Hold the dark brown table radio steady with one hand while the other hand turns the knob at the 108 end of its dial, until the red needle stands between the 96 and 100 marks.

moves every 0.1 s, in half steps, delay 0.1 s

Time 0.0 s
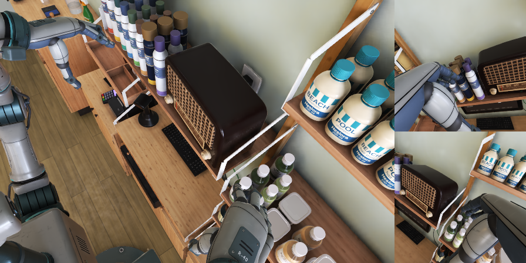C557 R515610279486591538566480572093t515490622i521603619m504605623r487605619l472601598e497648203 L451602357537593506449526418093t515510622i521397619m504395623r487394619l472398598e385641355

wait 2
Ri501500500r500493502l500498501
Ri502500500m501500500r500464501l501481507
Rm502500500r501442485l504457503
Ri502500500m502500500r503438464l509439482
Rr504460461l509450468
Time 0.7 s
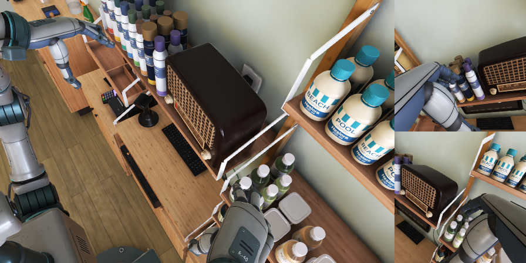C557 R515610279486591538566480572093t515490622i523603619m505605623r487560616l474572605e497648203 L451602357537593506449526418093t515510622i521397619m504395623r487394619l472398598e385641355

Rr503482471l507473470
Rr501495487l503492483
Rt500501500i500499500m500499500r500499494
R499502502500500497500t500512500i500490503m500488500r500500497l501499497 L503500500
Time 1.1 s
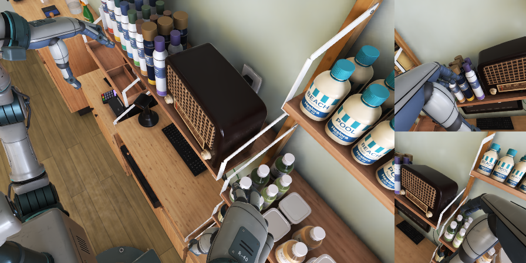C557 R515610279486591538566480572093t515490622i524603619m506605623r491532580l481533573e497648203 L451602357537593506449526418093t515510622i521397619m504395623r487394619l472398598e385641355

R498506506499498492500 L507500498502502501500
R494512513498496483500t500511500m500489500l501500499 L514502496503506500500
R489518520499494473500t500512500i500490502m500489500 L522504495504508501500
R487522525498492467500t500511500i500488501m500488500 L527504496504510501500
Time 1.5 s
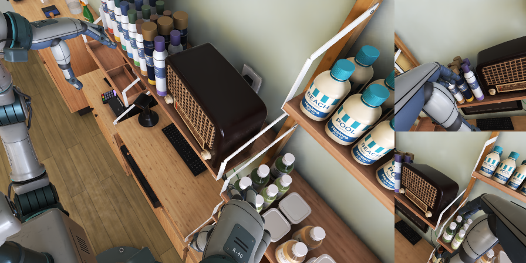C557 R514611281494593537563475574076t515502622i524594622m506593623r491532578l481532571e498650201 L453602356537593506446527420093t515510622i521397619m504395623r487394619l472398598e387641356

R486524527496492463500t500510500i500488501m500488500 L529504493506512499500
R486524527496492463500t500507500i500489500m500488500 L529504493507512501500
R487524525498492465500t500505500i500490500m500495500 L528504492507510501500
R487526525496492463500t500505500m500494500e515520497 L529504490506510499500
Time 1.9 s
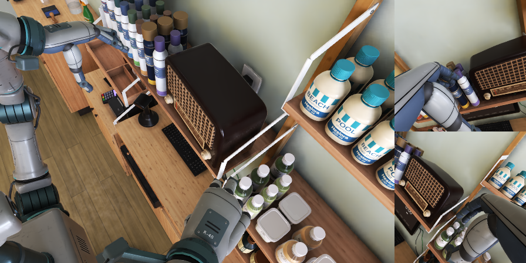C557 R512617287517592535549461578049t515514622i524579623m506578623r491532578l481532571e500653199 L459603355537593508439530426093t515510622i521397619m504395623r487394619l472398598e392642357

R487526525496492463500t500506500 L530504491506512499500
R487526528498492465500t500497500i500498500m500498500 L531504494506512502500
R487526528498492465500t501507498i499494499m500493498r500499497l501500498 L531504494506510502500e531506507
R488526527496492463500t500502500i499500500m500499500r500499500l501500500 L529504493506510499500
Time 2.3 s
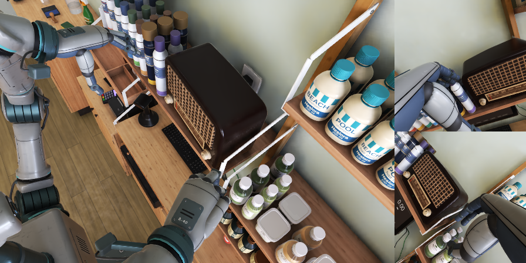C557 R510622293540585535532451581041t515517622i524573623m506574623r491532578l481532571e503657198 L466604353536593509433532433093t515510622i521397619m504395623r487394619l472398598e398643359

R488528527496490463500t500503500i500501500 L530504491506512499500
R488530527496490463500t500504500i500499500m500499500r500500501 L531504494506512499500
R488528527496492463500t499501500i500501500m500501500 L531504494507510501500e513502500
R490528528498492465500i500501500e515518504 L529504493507510501500e510500498
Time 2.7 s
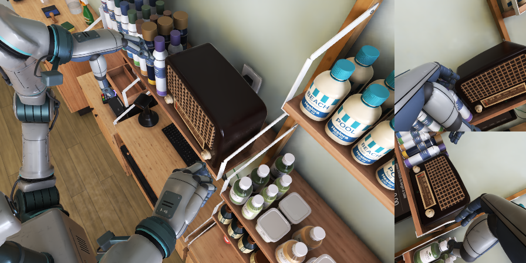C557 R508628298559572536512447584034t516522622i523571623m506572623r491531578l482532570e505660197 L472605352537592510428535440093t515510622i521397619m504395623r487394619l472398598e403644359

R488528527498492465500 L529502493504512501500
R491530526496492463500 L531504494504512501500
R493528528496492463500 L531504494506510499500
R493528528496492463500 L531504494506510499500
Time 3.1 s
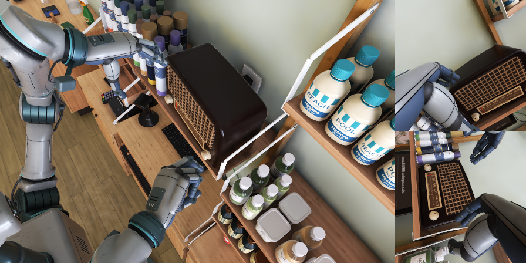C557 R506633304574554539492449586036t515522622i523573623m506573623r491531578l482532570e508664198 L479605350537592511423537448093t515510622i521397619m504395623r487394619l472398598e407645359

R493530528496492463500 L531504494507512501500
R493530528498490465500 L531504494507512501500
R493530528498490465500e515524507 L531502494506510499500
R494530526496492463500 L531502494504510501500
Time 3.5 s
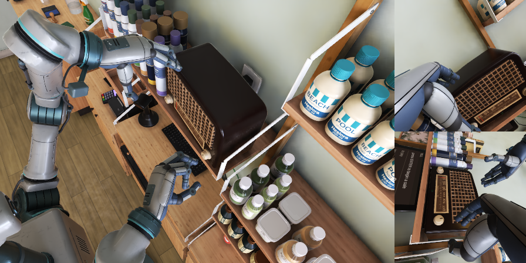C557 R505639311584533544473455585036t515522622i523573623m506573623r491531578l482532570e510668198 L486606349538592512419539457093t515510622i521397619m504395623r487394619l472398598e411646359

R494530529496492463500 L531502494504512501500
R496528527496492463500 L529504496507512501500
R494528526497492466500 L529504496506510499500e525508497
R496522520499494473500 L524502496506508499500
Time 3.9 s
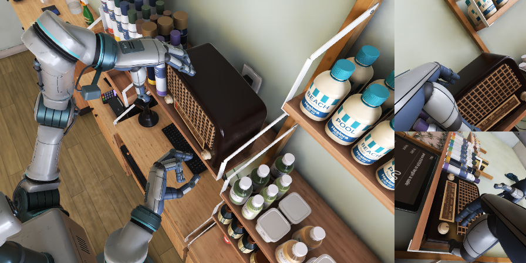C557 R504644317587510549457468584036t515522622i523573623m506573623r491531578l482532570e513672200 L492607348538592513415540465093t515510622i521397619m504395623r487394619l472398598e416647358

R499516514498496480500 L518502497503506500500
R499510507498498490500
R497502503500498497500 L501500498
hold
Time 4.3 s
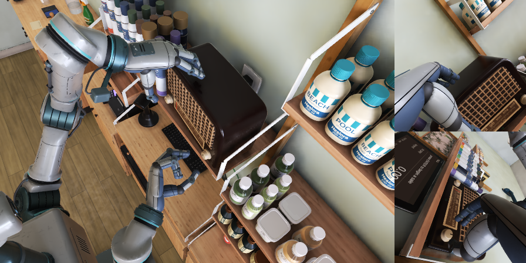C557 R503647319586500551451474583036t515522622i523573623m506573623r491531578l482532570e514674201 L496607347538591513414541469093t515510622i521397619m504395623r487394619l472398598e418647357

hold
L502500501
hold
L502500501
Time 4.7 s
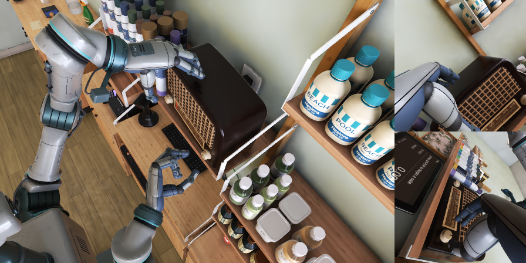C557 R503647320586500551450474583036t515522622i523573623m506573623r491531578l482532570e514674201 L496607347538591513414541469093t515510622i521397619m504395623r487394619l472398598e418647357

R506500502 L506502505
R512500507 L515504510
R521502512 L526512516
R524502515 L532520518
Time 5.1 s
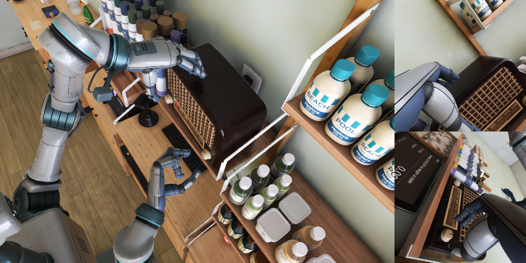C557 R505647321586500551450474583036t515522622i523573623m506573623r491531578l482532570e514675201 L498608349538591513414541469093t515510622i521397619m504395623r487394619l472398598e419648357

R524502515 L526522516
R521500512 L514522509e507516514
R515500510 L503516503e505514512
R512500507t500507500i500492500m500493500 L500508500
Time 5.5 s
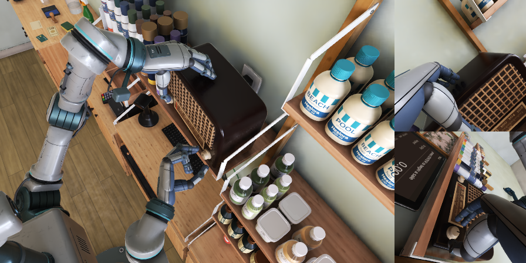C557 R510647323586500551451474583036t515522622i523573623m506573623r491531578l482532570e515675202 L502612352538591513414541469093t515510622i521397619m504394623r487394619l472398598e421651360

R507500504t500512500i500488499m500489500 L500504500
R505500504t500509500i500490499m500491500
R503500503t501505498i500497499m500498499r500500498l501500500 Lm500503501
Rt501509496i499496499m500497498r500499496l501500497 L502502501
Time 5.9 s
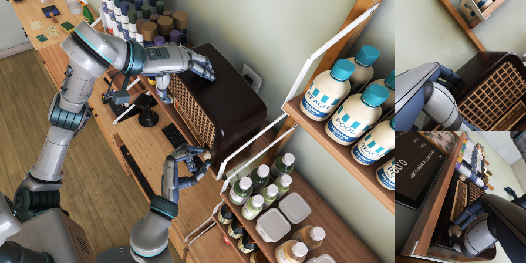C557 R511647324586500551450474583017t515531622i524563622m506564623r491531578l482532570e515676203 L502613352539591513414541469093t515510622i521396619m504393622r487394619l472398598e420652360

Rt502515494i499493499m500494497l502499496 Lm500504501
Ri499492498r500499496
Ri499492498m500493498r500499496l502499496 Lm500504501
Rt501513496i499491498r500499496l501499496 Lm500505501
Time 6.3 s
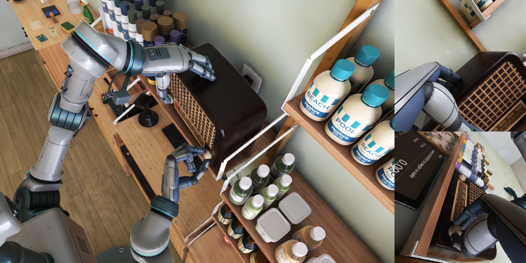C557 R511647324586500551450474583014t515534620i524562622m506563622r492530575l483531566e515676202 L502613352539591514414541469093t515510622i521396619m504393622r487394619l472398598e420652360

Rr500499496l501499496
Rt501514495m500493497r500499496l501499496
R500500500502500501500t501515495i498491498m500492497r500499496l501500497 Lm500506501
R500500500509500505500r500499496
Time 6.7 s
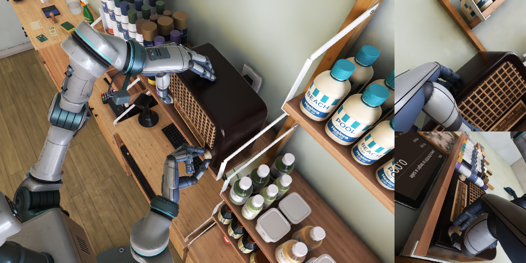C557 R511647324586500551450474583014t515534621i524561623m506563622r492529571l484530561e515676202 L502613352539591514414541469093t515510622i521396619m504393622r487394619l472398598e420652360

R500500500520500511500r500499496l500501498e508520512
R502500501533500519500 Lm500506501
R502500501547500528500i499492498r500500496l500501498 Lm500507502
R502502501554502532500
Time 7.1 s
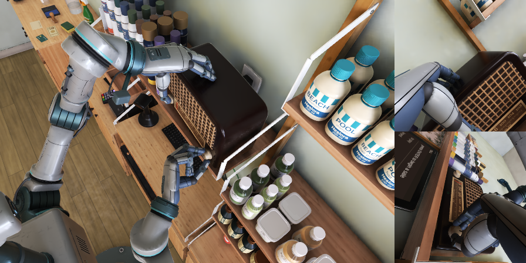C557 R511647324586501552455453576013t514533621i523560622m507562622r492528567l483530558e518682206 L502613352539591514414541469093t515510622i521396619m504394622r487394619l472398598e421652360

R499502502557500531500e522552546
R499502502551500529500t503514495i499493498r500501497 Lm500508501
R499502502545500527500i499494498e510520542
R499502502547500528500t504512496i499495498m499493497e497466529
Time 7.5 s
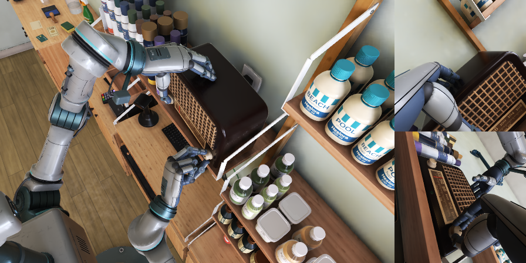C557 R511647324586500551470419550013t514533621i524560622m507563622r492529565l483531557e521690215 L503613352539591514414541469093t515510622i521396619m504394623r487394619l472398598e421652360

R497502500551500529500i499495499e495450532
R497502500556500533500t503510497e499474551 Lm500509502
R499500502559500535500t502513495i498491498m500491497e501498571
R499502502557502534500t502514495e501510578
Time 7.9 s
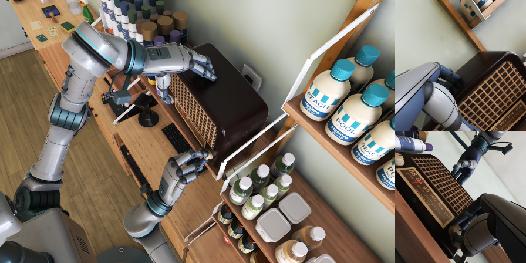C557 R511647324585500552492401513013t515534621i524561623m506563622r492529564l483531557e521684225 L503613352539591514414541469093t515510622i521396619m504393622r487394619l472398598e421652360

R499502502557502534500i498491498m500491497e497518583
R499502502557500534500t502513496i498492498e493530585 Lm500510502
R497502503557500534500t501512496m499492497 Lm499510502
R497502503555500534500t501511496i498493498m499493497
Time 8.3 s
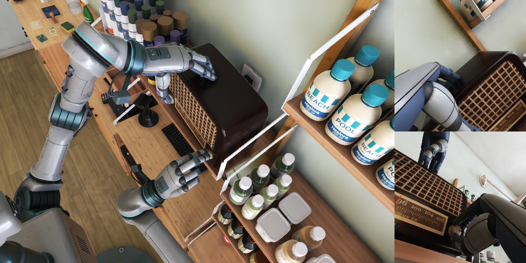C557 R511647324586499552517406470013t515534622i524560622m506562622r492529564l483531557e520691243 L503613352539591514414541469093t515510622i521396619m504394623r487394619l472398598e421651360

R499504504555500534500t501510497i499494499m500494498 Lm499510501
R500504503547502528500t501509498
R500504503532502521500i499494499 Lm500510501
R500504503518500512500t501508498 Lm500510502
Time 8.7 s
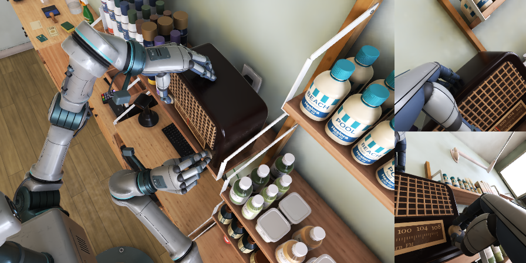C557 R511646324586499551536430439013t516534622i524561623m507563623r492529564l483531557e513706260 L502613352539591514414541469093t515510622i521396619m504394623r487394619l472398598e421651360

Rt501507498i499495499m499495498
Rt500505498l501500501
Ri499496499r499501500l501500502 Lm500511502
Rt499504498m500496498l501500503
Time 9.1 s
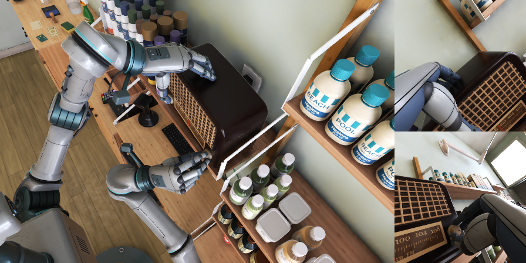C557 R511647324586499551538435435014t516533622i525561623m506562623r492529564l483531557e512708261 L502612352539591514414541469093t515510622i521396619m504394623r487394619l472398598e421652361

R502504504499500502500t500502499i499498499m500498499l500500502
R502504504500500503500t500501500i500499500m501500500r500500499l500500499
R502504504503498503500t500498500i500502500m500502500
Rt500496500i500503500m500504500
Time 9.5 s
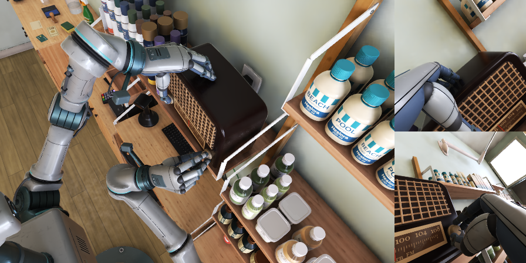C557 R511647324586499551539436434015t516533622i525562623m506563623r492529565l483531557e511708262 L502612352539591514414541469093t515510622i521396619m504395623r487394619l472398598e421652361

R500502503499500502500t500490500i500510500m499509500r500500502l500500502
R497502500t499483500i501519499m500519500r500499506l500500504 Lm500510501
R493500496496500499500i499518499m500513500r500500506l500500509 L500502500
R485500490494500498500i499509500r499502509l500500510 L500496500
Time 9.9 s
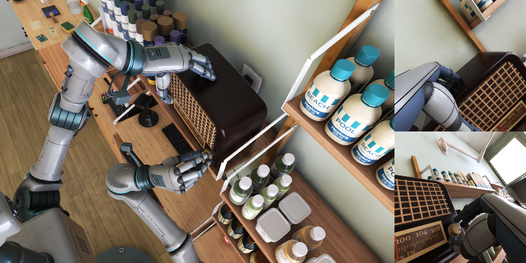C557 R510647324586500551539436434041t516521622i525576623m506577623r492529568l482531559e511709262 L502612352539591514414542469093t515510622i521396619m504396623r487394619l472398598e420651360

R476500485494500495500r499501504l500500506 L488486495
R470500480491500495500i499498500r500501503l500500504 L469476485
R463498475489500494500r500501503l500501502 L447476477m500501500
R460498470489500494500l500501502 L429482470m500493499e466490503
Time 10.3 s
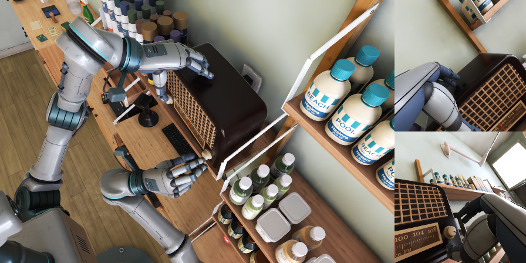C557 R505647321586500551537431438051t515515622i524581623m506580623r492530575l482531567e511709262 L498609350539591513414541469093t515510622i521396619m504404624r487394619l472398598e417648359

R460500467488500493500l500501502 L417490466m500491499e458494510
R461502466488500493500l500501503 L413498467502500501500e450494513
R461500463488500493500 L412500469e444492511
R461500463488500493500 L414500469e445492507
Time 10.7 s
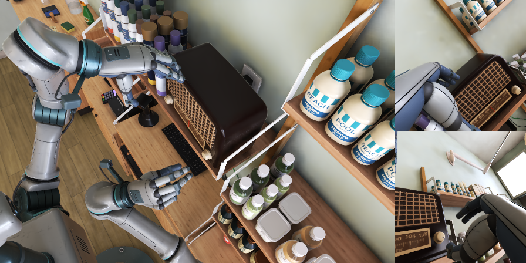C557 R497647313586500551533424444051t515515622i523580623m506580623r491531578l482532570e511710262 L480607343539591514414541469093t515510622i521396619m504396623r487394619l472398598e407647362

R467500468489500494500 L425500472499500502500e451492503
R478500477493500496500 L447502480
R489500485 L470502489
R497502495498502499500
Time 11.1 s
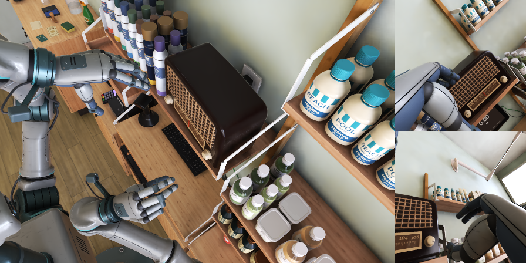C557 R490647307586500552530419450051t515515622i523580623m506580623r491531578l482532570e511710262 L466607337539591514414541469093t515510622i521396619m504395623r487394619l472398598e398646362

hold
R503500500500500500500
hold
hold
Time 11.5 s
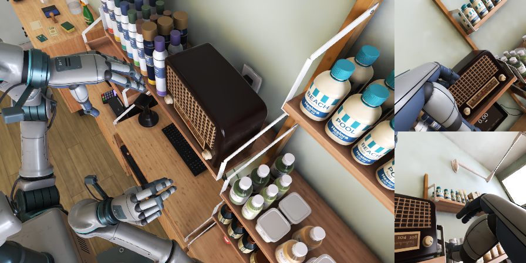C557 R490647306586500551530419450051t515515622i523580623m506580623r491531578l482532570e511710262 L466607337538591514414541469093t515510622i521396619m504395623r487394619l472398598e398646362

hold
hold
hold
L500500500
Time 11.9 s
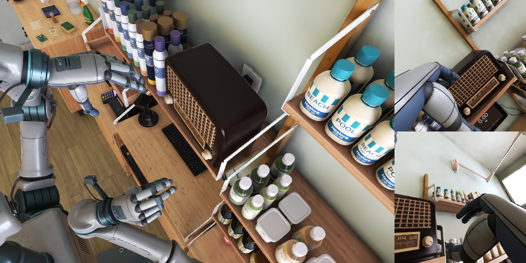C557 R490647306586500551530419450051t515515622i523580623m506580623r491531578l482532570e511710262 L466607337538591514414541469093t515510622i521396619m504395623r487394619l472398598e398646362

hold
hold
hold
hold
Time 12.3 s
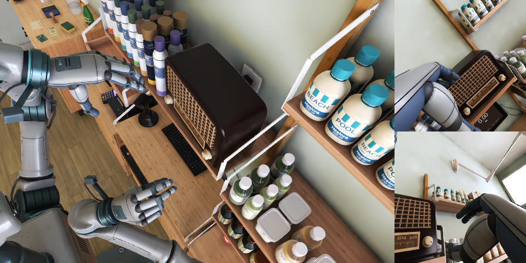C557 R490647306586500551530419450051t515515622i523580623m506580623r491531578l482532570e511710262 L466607337538591514414541469093t515510622i521396619m504395623r487394619l472398598e398646362

done
